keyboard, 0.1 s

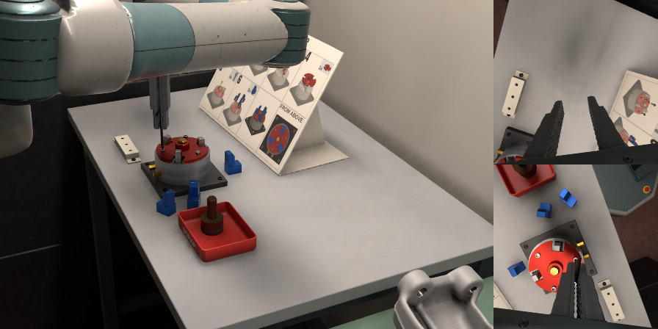R -169 593 1268, 0 100 0, -99 0 12, 4. L -179 587 1539, 0 100 0, 58 0 81, 39. Base. Camera 735, 1 48 88, 100 -1 0

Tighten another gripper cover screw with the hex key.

R> w1 q12 x4
